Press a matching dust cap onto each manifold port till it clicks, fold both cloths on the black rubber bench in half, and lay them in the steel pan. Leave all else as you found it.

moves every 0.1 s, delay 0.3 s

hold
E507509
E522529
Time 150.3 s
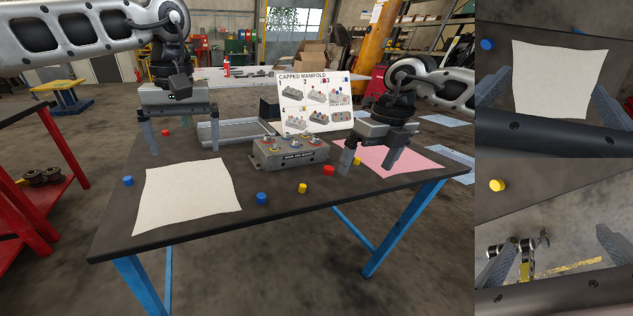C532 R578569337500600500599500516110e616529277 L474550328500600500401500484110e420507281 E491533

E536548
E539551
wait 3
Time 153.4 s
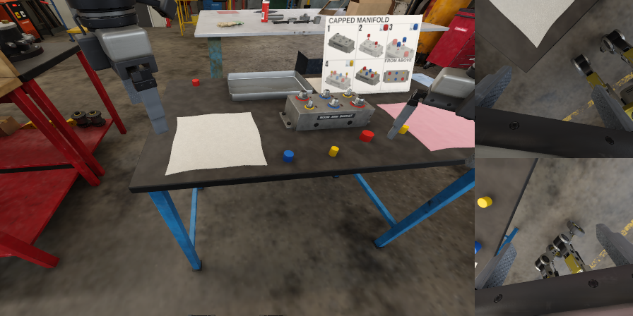C545 R590559310500600500576500435110e626524251 L460544316500600501567500426110e401492274 E500545

L486499492500471500500
L490500494499479501500
L495500497499488501500
L498500500500496500500
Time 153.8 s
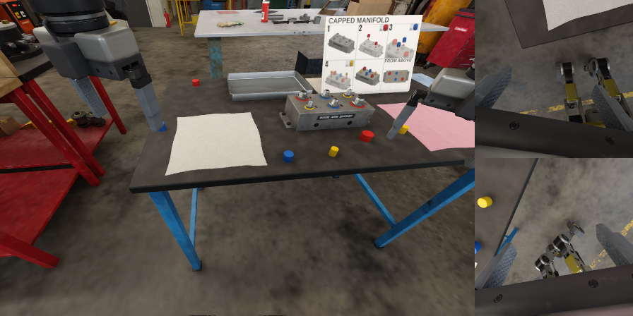C545 R590559310500600500576500435110e626525251 L452544312501600500597500477110e394492267 E500545

L500500500
hold
B501500499
B507500492
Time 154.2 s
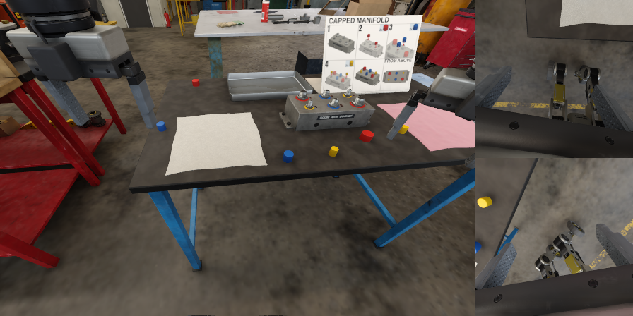C545 R590559310500600500576500435110e626525251 L450544310500600500600500492110e393492265 E500545

R500500500 B519500480
B533499465
R501502502 L501501503 B545498452
R501501501 B554497443
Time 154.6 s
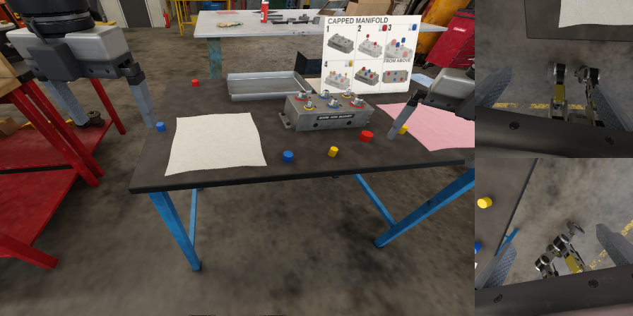C544 R590559311500600500576500435110e626525252 L450544310500600500600500491110e394492266 E500545

B560497436
R501500500 L501500501 B562496433
B561496434
L501500500 B557496439
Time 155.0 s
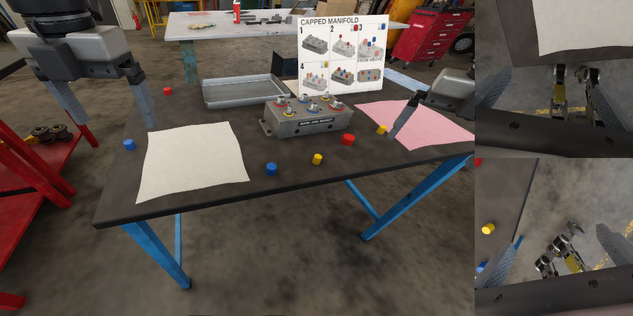C545 R590559310500600500576500435110e627525251 L450544310500600500600500491110e395492272 E500545

B550497446
B540498456
B527499469
R499499499 L499499498 B514500485
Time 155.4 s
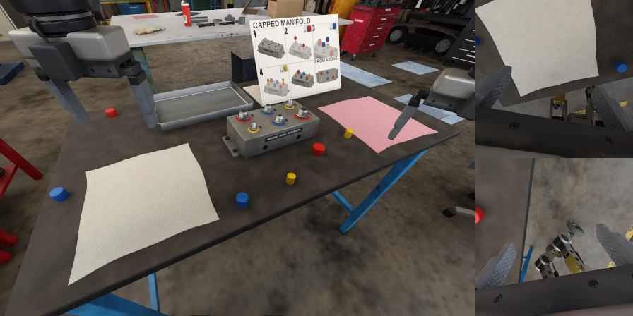C545 R590559310500600500576500435110e627525251 L450544311500600500600500491110e395491270 E500545

R498499499 L498499497
hold
hold
hold
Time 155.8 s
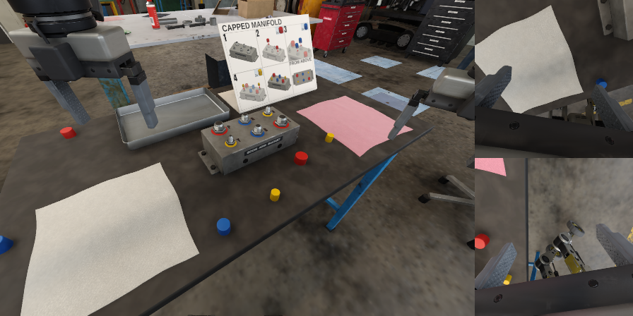C545 R590559310500600500576500435110e626525251 L450544310500600500600500491110e394491265 E500545

hold
hold
L498501501500500500460
L488504508502500500460
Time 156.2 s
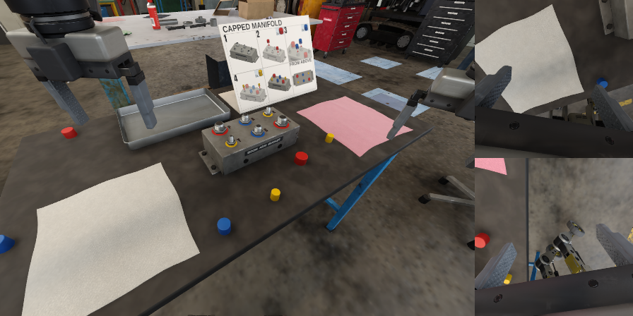C545 R590559310500600500576500435110e626525251 L450544310500600500600500491110e393492265 E500545

L476509516504499500466
L465514523505499499500
L458516527506499499500
L455518529507498500500
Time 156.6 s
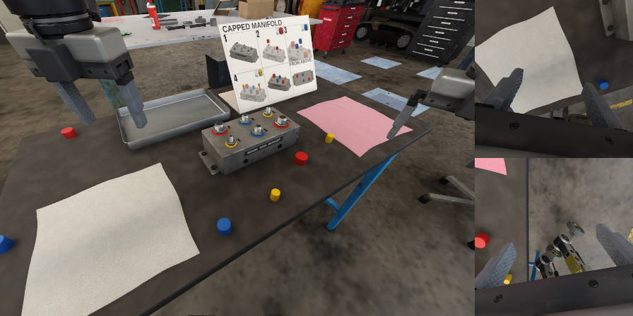C545 R590559310500600500576500435110e626525251 L446546313500600502600500491062e391494264 E500545

L454517530508498500500e486517490
L454517531508498500500e489515492
L454517531508499500500
L454518530508499500500e491521498
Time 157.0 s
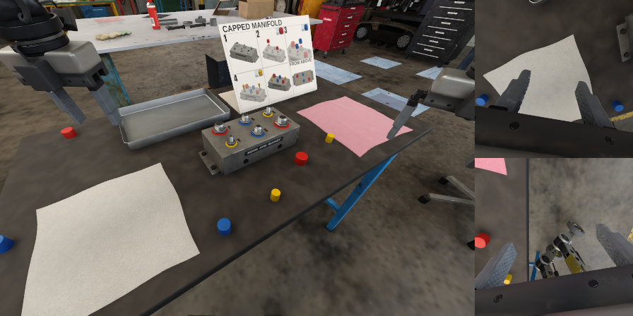C545 R590559310500600500576500435110e626525251 L429553324501599511600500494062e384503261 E500545

L454517530507498500500
L454517530507498500500
L455517530508498500500
L455517530508498500500
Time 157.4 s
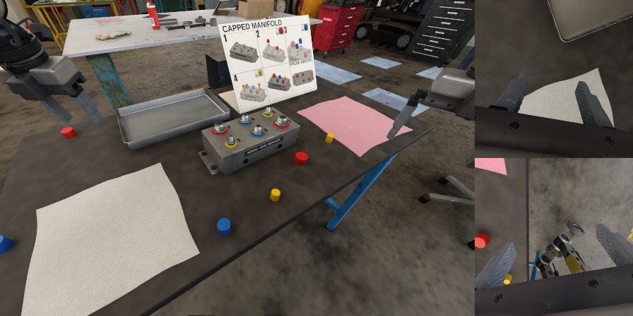C545 R590559310500600500576500435110e626525251 L412559336501598521600500495062e380509259 E500545

L454516531508499500500
L455516531508499500500
L455517531508498501500
L455517531508498501500
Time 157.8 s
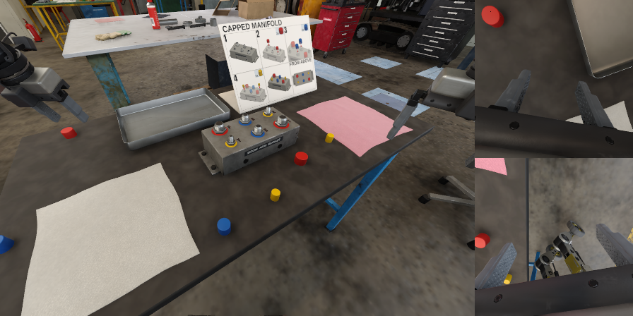C545 R590559310500600500576500435110e626525251 L392567348501595530600499498062e380514260 E500545

L457516530508498500500
L465513526507499500500
L474509520505499500500
L487504512
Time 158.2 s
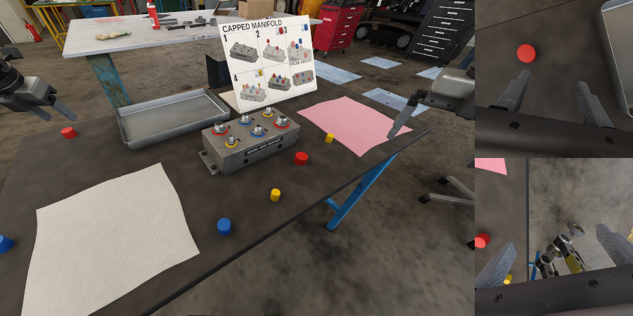C545 R590559310500600500576500435110e626525251 L370575363500591541600500501062e384521271 E500545

hold
hold
L500500500
L500500500501500500500
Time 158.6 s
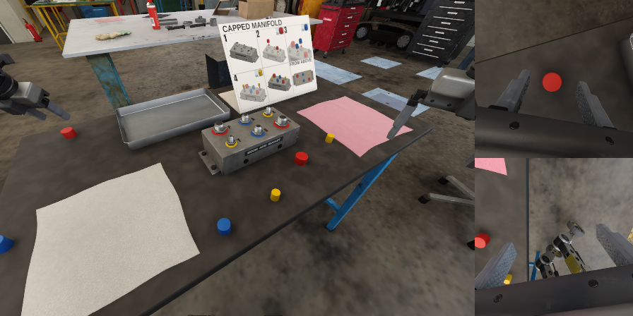C545 R590559310500600500576500435110e626525251 L360578369500589546600500502062e389526277 E500545

hold
L500505500
L502515500
L502524500
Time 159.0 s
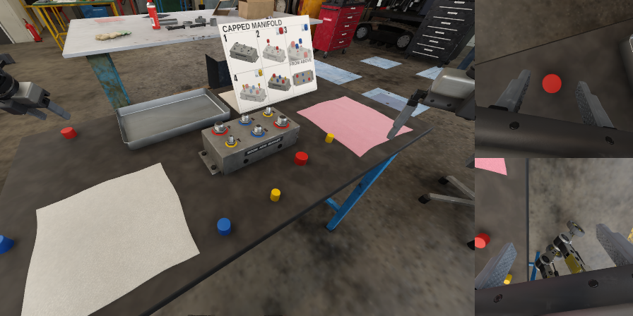C545 R590559310500600500576500435110e626525251 L360578369500588547600500502062e389526277 E500545

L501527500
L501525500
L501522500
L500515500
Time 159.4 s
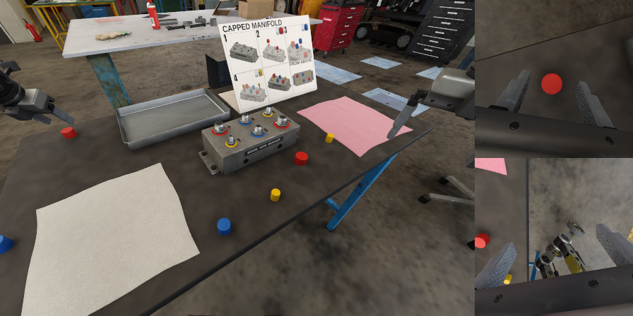C545 R590559310500600500576500435110e626525251 L361585369500588547600500502062e389529277 E500545

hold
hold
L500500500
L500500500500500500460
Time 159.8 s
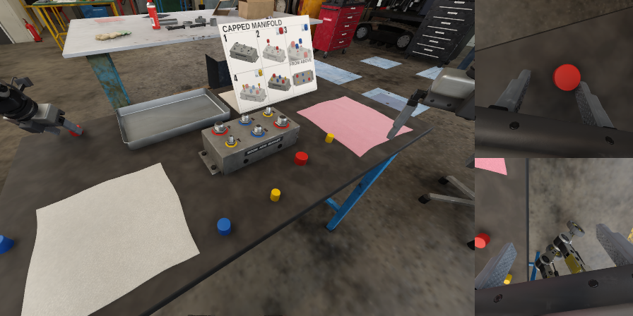C545 R590559310500600500576500435110e626525251 L361593369500588547600499502063e389533278 E500545

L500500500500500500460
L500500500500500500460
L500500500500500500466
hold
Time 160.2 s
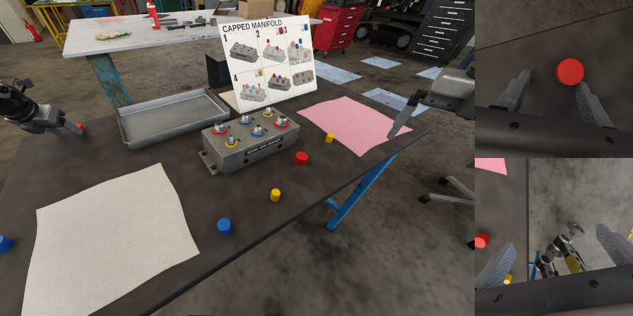C545 R590559310500600500576500435110e626525251 L361593369500588547600500502062e389533278 E500545

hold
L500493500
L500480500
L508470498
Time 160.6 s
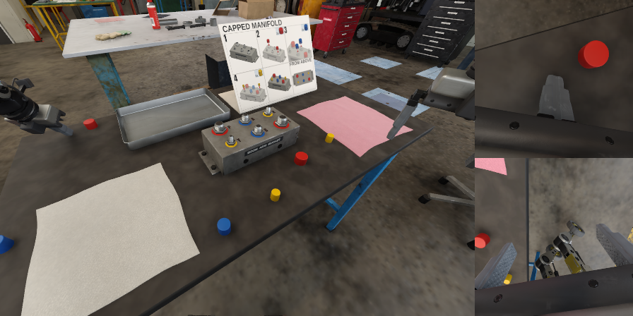C545 R590559310500600500576500435110e626525251 L361593369500588547600499502000e389533278 E500545

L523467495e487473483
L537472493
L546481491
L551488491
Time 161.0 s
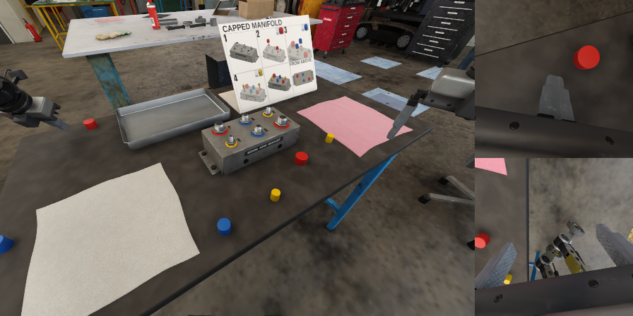C545 R590559310500600500576500435110e626525251 L362586369500588547600500502000e388529276 E500545

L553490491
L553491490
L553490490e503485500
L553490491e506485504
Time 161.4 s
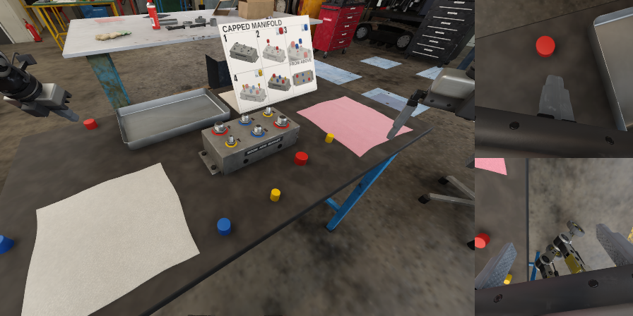C545 R590559310500600500576500435110e626525251 L380577366499588547600500502000e383519268 E500545

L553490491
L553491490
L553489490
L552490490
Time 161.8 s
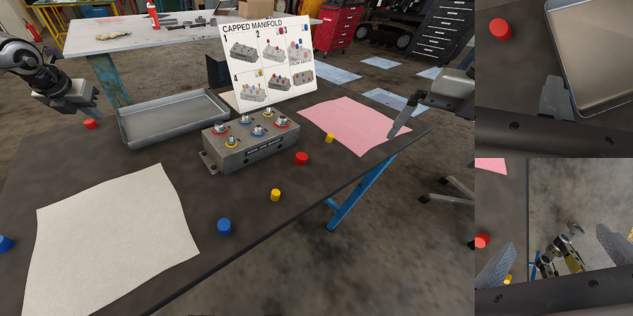C545 R590559310500600500576500435110e626525251 L403573361499588547600500502000e383514267 E500545

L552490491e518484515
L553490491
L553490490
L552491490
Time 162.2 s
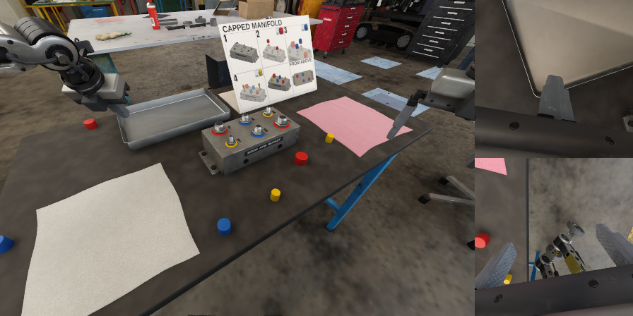C545 R590559310500600500576500435110e626525251 L426568357499588547600500502000e388509271 E500545

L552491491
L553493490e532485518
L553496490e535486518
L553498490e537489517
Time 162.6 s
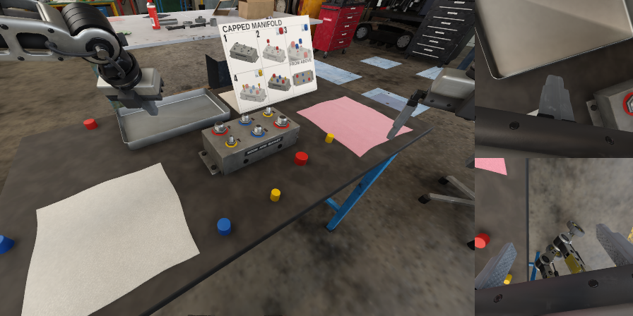C545 R590559310500600500576500435110e626525251 L451564352499588547600500502000e400501280 E500545

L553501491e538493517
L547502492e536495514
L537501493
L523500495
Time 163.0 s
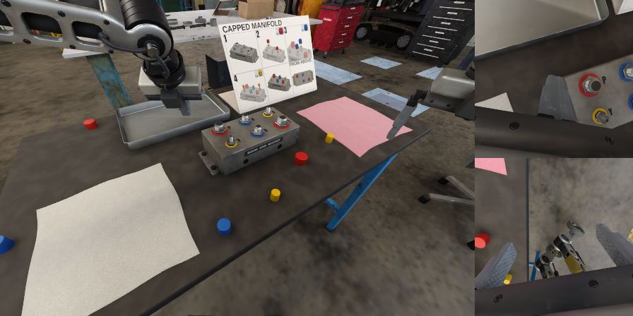C545 R590559310500600500576500435110e626525251 L471562349499588547600500502000e412497286 E500545

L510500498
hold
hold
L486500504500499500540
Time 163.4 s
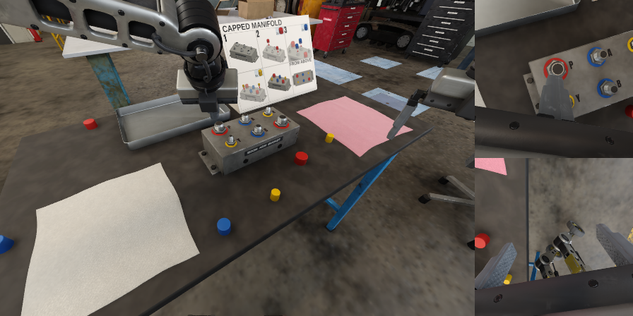C545 R590559310500600500576500435110e626525251 L487562346499588547600500502000e424495290 E500545

L471499509500497500540
L457499514500496500540
L449499516500495500532
L446500516500494500500
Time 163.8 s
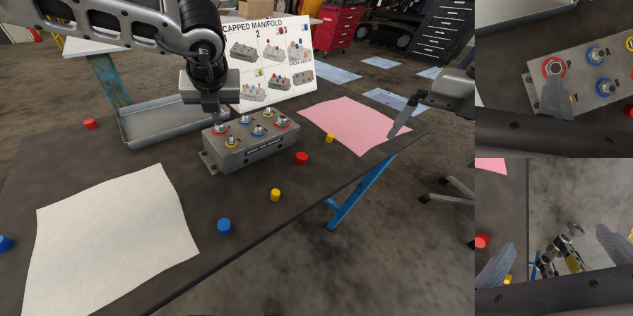C545 R590559310500600500576500435110e626525251 L486563346499588547600500502000e423495290 E500545

L446501516500494500500e473506487
L446505517500494500500e476507488
L447507517500494500500
L447509516500495501500
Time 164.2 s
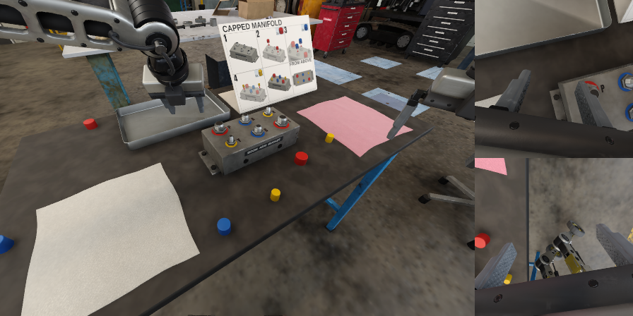C545 R590559310500600500576500435110e626525251 L463562353496588547599499511062e407499284 E500545

L446510516500495501500
L446510516500494500500
L447510516500494500500
L448510516500494500500e491510496
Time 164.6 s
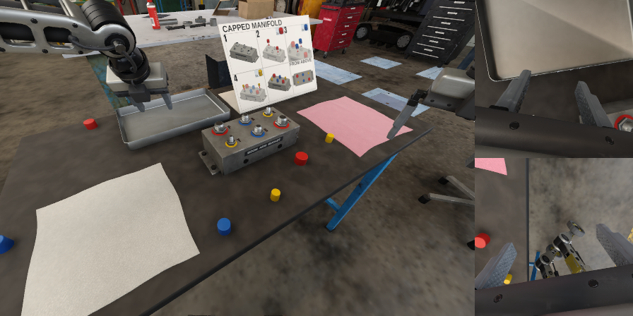C545 R590559310500600500576500435110e626525251 L442565360492588546598500518062e400503281 E500545

L447510517500494500500e494509498
L447510517500494500500
L447510516501494501500
L448509516501494501500
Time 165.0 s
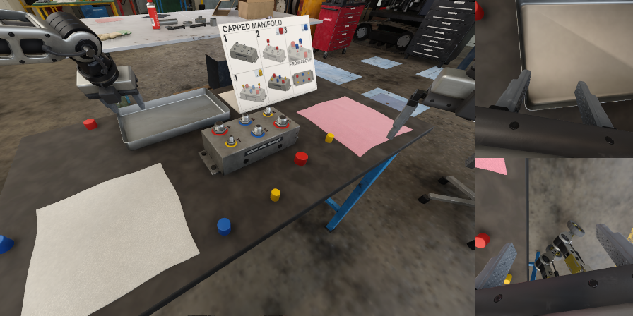C545 R590559310500600500576500435110e626525251 L419569367488589545597500526062e394508278 E500545

L447509516500494500500
L448510516500495500500
L450510516500495501500
L458508514501495501500
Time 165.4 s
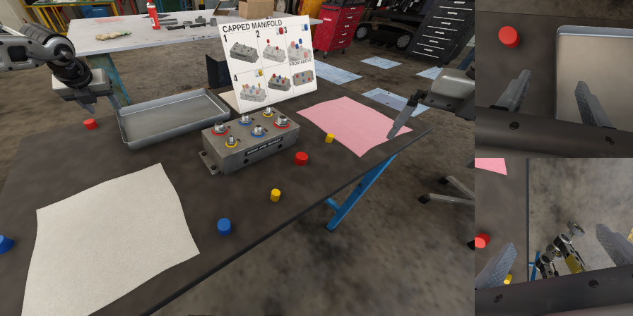C545 R590559310500600500576500435110e626525251 L394574375484588544593500536062e394516281 E500545

L470506510501496500500
L484503505
hold
hold
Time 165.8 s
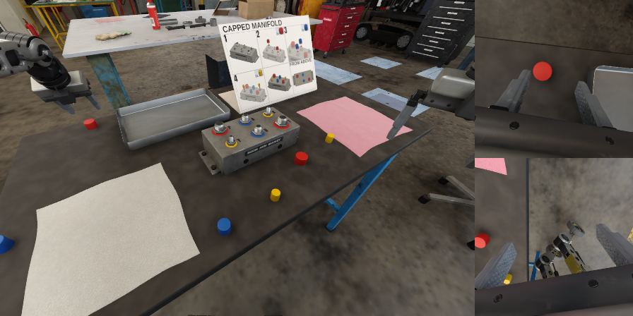C545 R590559310500600500576500435110e626525251 L374578381480588542591500542062e400524288 E500545

hold
L500510501
L500520501
L500526501
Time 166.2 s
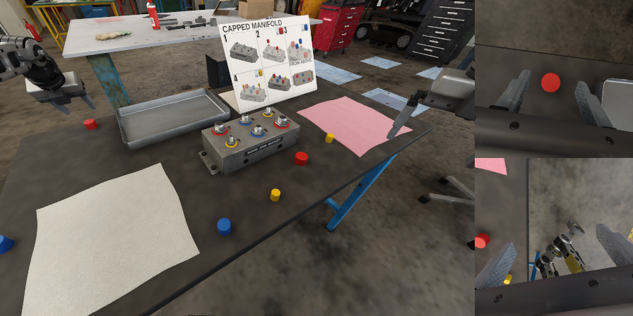C545 R590559310500600500576500435110e626525251 L372579381480588543590499543062e402525289 E500545

L500526501
L501523500
L501519500
L500511500
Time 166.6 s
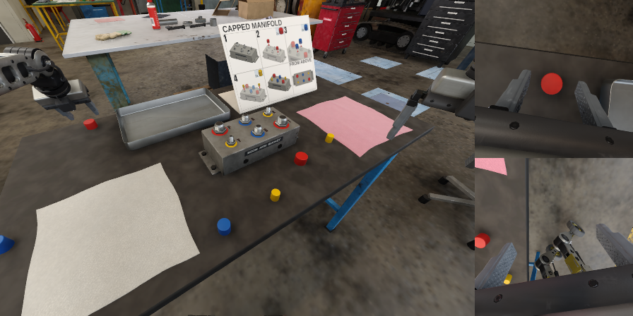C545 R590559310500600500576500435110e626525251 L371585382480588542590500543062e402529289 E500545

hold
hold
L500499500500500500460
L500500500500500500460
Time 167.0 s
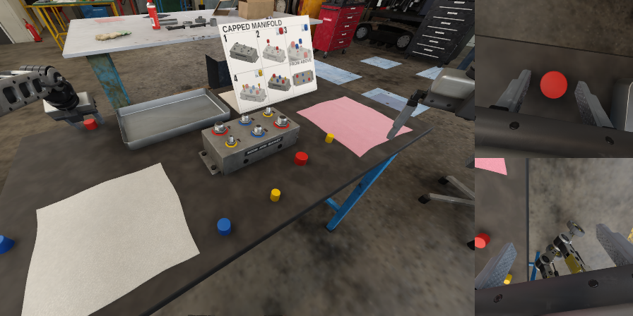C545 R590559310500600500576500435110e626525251 L372594382480588543590500543062e404534290 E500545

L500500500500500500460
L500500500500500500467
L500498500
L500486500
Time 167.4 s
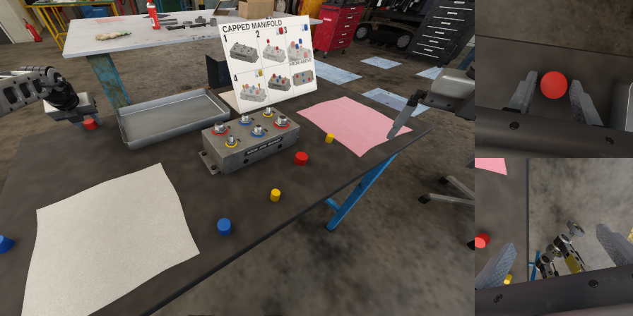C545 R590559310500600500576500435110e626525251 L372593382480588543590499543033e404534290 E500545

L502473499
L513468496500501500500
L526471492
L537477488499501500500e485469483
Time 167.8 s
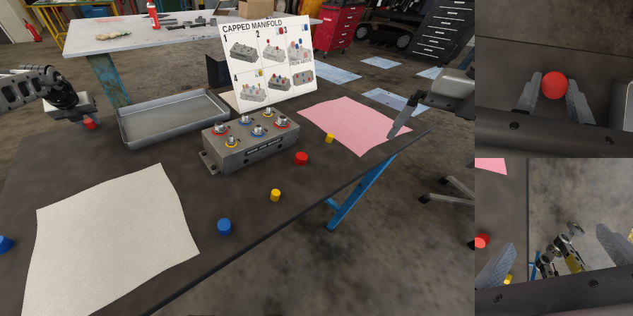C545 R590559310500600500576500435110e626525251 L372590382480588543590500543033e402530289 E500545

L547483486499502500500
L552488484
L553490484500502499500e493488490
L554489484500503499500
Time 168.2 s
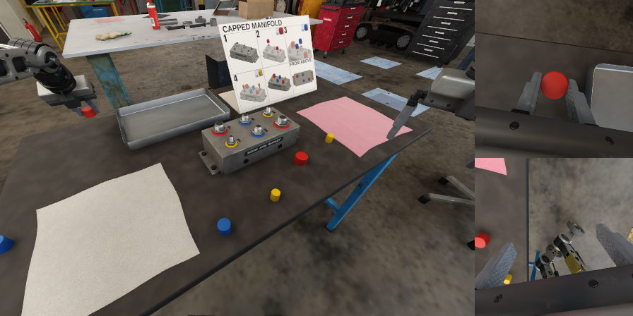C545 R590559310500600500576500435110e626525251 L384578378480588543591500542033e396517282 E500545

L554489484499503500500
L554489484499503500500
L554489484
L553488484500502499500
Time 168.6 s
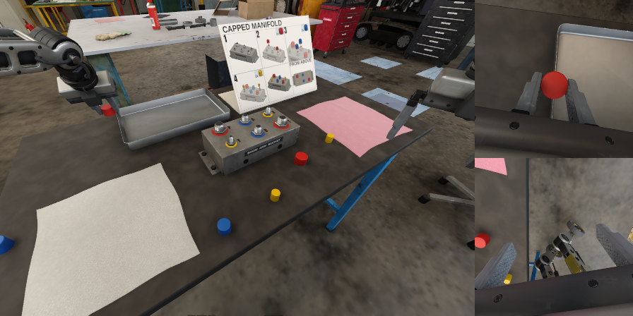C545 R590559310500600500576500435110e626525251 L404574372482588544592500539033e394513280 E500545

L553488484500503500500
L553489484e519485509
L553489485500502500500e523484510
L553490484500502499500e524486510
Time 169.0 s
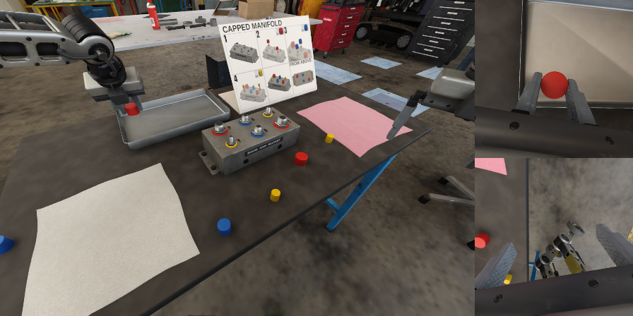C545 R590559310500600500576500435110e626525251 L429568364484588544593500536033e399507282 E500545

L553491484499503499500
L554493484499503500500
L554496484
L554499484500502500500
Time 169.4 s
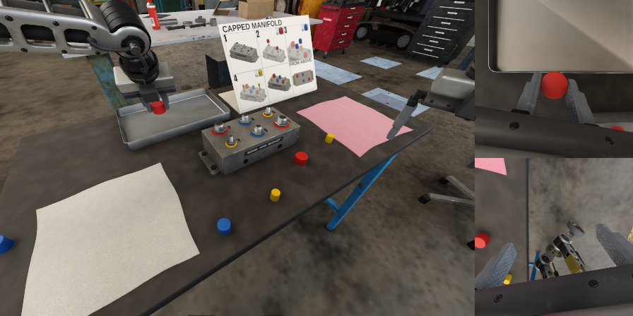C545 R590559310500600500576500435110e626525251 L449564358485588545594500533033e406502285 E500545

L554501484500503500500
L547502486e534495508
L537501489500501499500
L522500493500501499500
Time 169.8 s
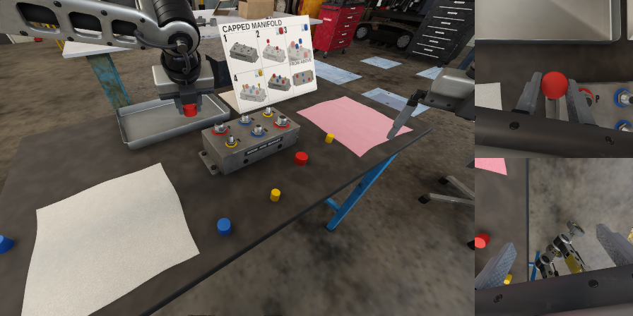C545 R590559310500600500576500435110e626525251 L475562350486588545596500529033e424498292 E500545

L509500497
hold
hold
L497504510
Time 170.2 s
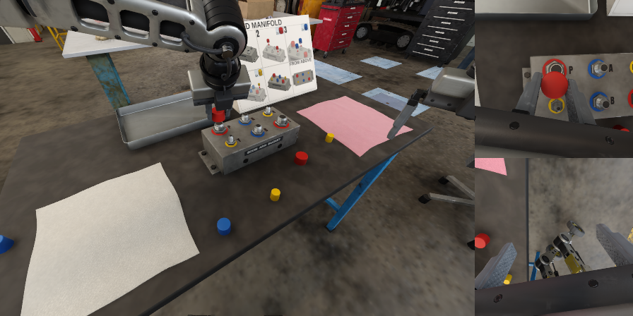C545 R590559310500600500576500435110e626524251 L489562346487588545596500527033e432497293 E500545

L495508519
L496515517
L498519509
L500519503
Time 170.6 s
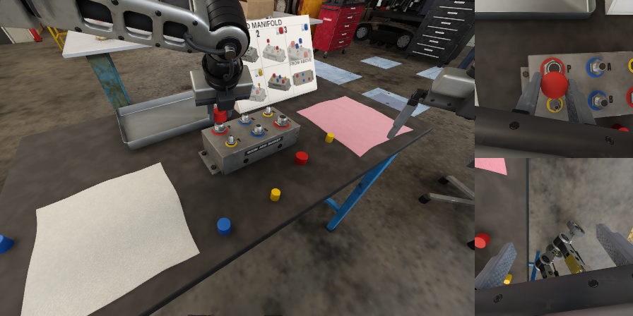C545 R590559310500600500576500435110e626524252 L489563348488588545596500527033e432498294 E500545

L500517501
L500516500
L500514500
L500509500
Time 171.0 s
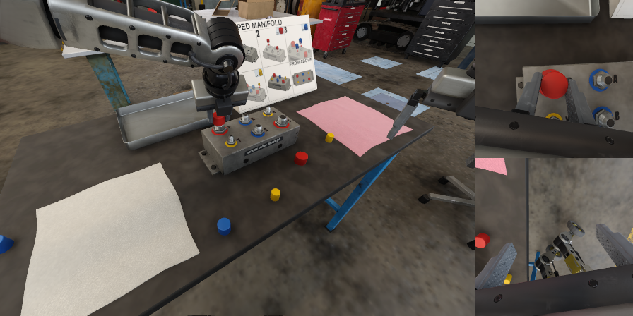C545 R590559310500600500576500435110e626524251 L488570352487588545596500527033e433502296 E500545

L500507500
L500502500
L500498500
L500497500
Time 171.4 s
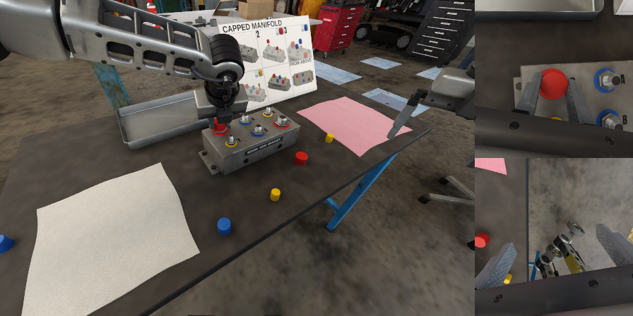C544 R590559310500600500576500435110e626525252 L488574353487588546596500527033e433504297 E500545

L500496500
hold
hold
R490504506500496500460 L500496500500500500517
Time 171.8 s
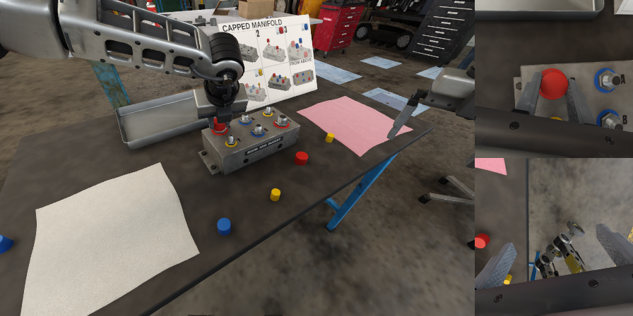C545 R590559310500600500576500435110e626524251 L488574352487588545596500527033e433504296 E500545

R479509513500492500460 L500494500
R469515519500488500460 L500483500
R462518523500485500500 L499477497499502501500
R459518525501484500500 L498476490496511501500
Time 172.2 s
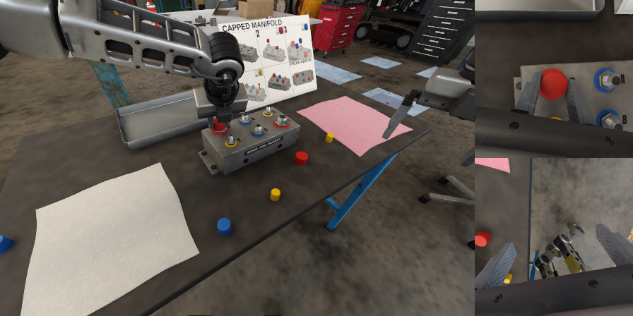C545 R586561313500600500580500440110e625524255 L488572353488588545596499527050e433503296 E500545

R459518526501484500500 L495482481492521502500
R459518525500484500478e475500535 L493491474489528503500e474495491
R459519525500483500500 L492498470488531504500
R459518525501484500500 L492501468487533504500
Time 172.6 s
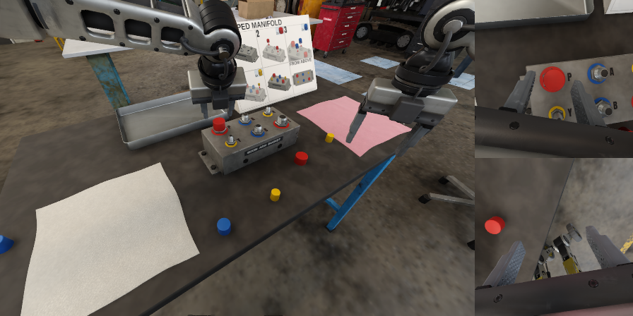C545 R569568324500600500591500460070e617525271 L487563348493591542599502512050e427500293 E500545

R461518524501485501500 L491501468487533504500
R468514520501487501500 L491500470487533503500
R477510515500491500500 L492499471487533504500
R488505508500495500500 L492495473488533505500
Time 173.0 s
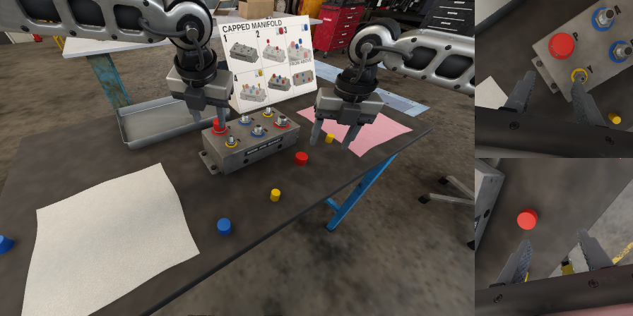C545 R552577334500600500598500482062e604526285 L483562335504597525593506464050e417501290 E500545

L492492477489532506500
L495488485491527506500
L498486494494520505500
L500491500497511503500
